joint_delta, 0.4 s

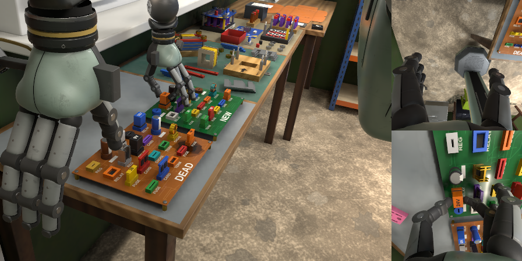R joints 99 41 -122 86 -66 10 -43, 559 -309 39, -5 -1 -100, -100 3 5, 19, tips 0 -17 143, 23 77 145, 0 19 146, -23 77 145. L joints 134 55 -126 133 -75 19 -107, 399 269 216, 0 0 -100, 0 -100 0, 126, tips 0 76 145, 23 -74 147, 0 -74 147, -23 -74 147. Torso joints 663. Base. Camera 179 535 471, 27 -82 -51, -93 -36 8

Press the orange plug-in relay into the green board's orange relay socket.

R521496520538472501537499t500500500i500501500m500498499r500501500 L500501500500500500500500 B500500500
